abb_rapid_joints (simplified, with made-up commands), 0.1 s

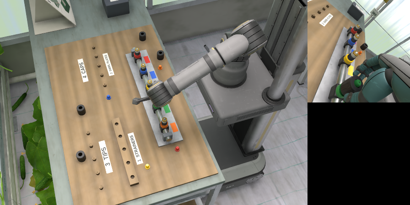R joints 106 -34 121 101 -3 84 127, 393 76 103, 0 -5 -100, -38 -92 4, 35, tips 12 14 105, 20 61 106, 5 62 105. Torso joints 511. Base. Camera 625 767 1135, -17 -54 -82, -95 30 0
MoveAbsJ [106.3,-33.9,121.4,101.2,-3.1,84.2,127.3], v10, fine, tool0;
g_MoveTo 35.2;
Set_thumb [12.1,13.6,104.7];
Set_index [20.3,61.2,105.6];
Set_middle [4.8,61.5,105.2];
Set_torso [510.8];
Set_base [0.0,0.0,0.0];

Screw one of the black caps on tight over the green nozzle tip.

MoveAbsJ [90.7,-16.0,117.4,119.2,-26.8,63.1,115.3], v800, fine, tool0;
g_MoveTo 36.2;
Set_thumb [13.1,14.6,104.7];
Set_index [20.3,64.0,105.6];
Set_middle [4.7,63.7,105.7];
Set_base [0.0,0.3,0.0];
